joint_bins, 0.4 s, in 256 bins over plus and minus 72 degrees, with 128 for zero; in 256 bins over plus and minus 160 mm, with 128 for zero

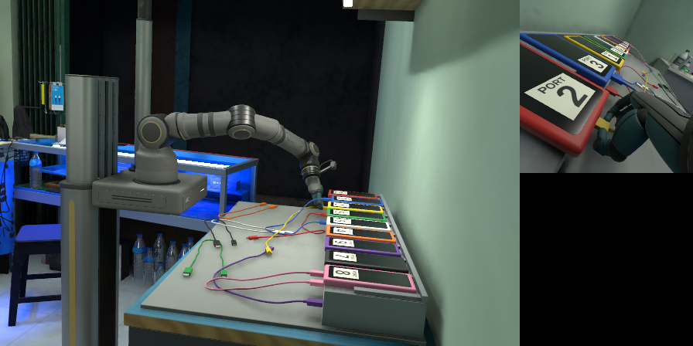R joints 0 76 57 65 85 -94 -20, 580 136 878, 34 -4 -94, -6 -100 2, 5, tips 14 26 91, 15 50 92, 6 38 53. Torso joints 587. Base. Camera 621 -1408 1250, -16 97 -17, 98 17 6

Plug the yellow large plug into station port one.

124 131 128 118 130 126 129 0 128 128 128 128 128 128 128 128 128 128 128 128 128
